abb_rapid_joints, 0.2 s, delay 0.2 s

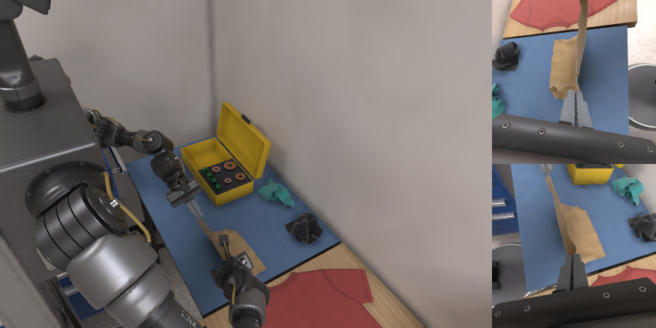R joints 27 46 -69 113 -28 -29 21, 396 -134 144, 31 58 -76, 95 -10 31, 2. L joints 18 33 -49 112 -51 -41 12, 398 94 146, 27 -52 -81, -92 10 -37, 2. Torso joints 931. Base. Camera 88 -672 1072, 41 64 -65, 85 -52 3
T_ROB_R: MoveAbsJ [26.8,46.3,-69.2,113.0,-28.1,-29.1,21.3], vmax, fine, tool0;
T_ROB_R: g_MoveTo 1.9;
T_ROB_L: MoveAbsJ [18.5,33.3,-49.3,111.7,-50.9,-40.7,11.8], vmax, fine, tool0;
T_ROB_L: g_MoveTo 1.6;
Set_torso [931.2];
Set_base [0.0,0.0,0.0];

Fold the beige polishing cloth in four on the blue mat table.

T_ROB_R: MoveAbsJ [24.5,46.0,-71.8,112.7,-24.6,-30.9,18.4], vmax, fine, tool0;
T_ROB_R: g_MoveTo 5.8;
T_ROB_L: MoveAbsJ [15.4,33.0,-50.3,111.4,-48.0,-43.3,10.0], vmax, fine, tool0;
T_ROB_L: g_MoveTo 0.0;
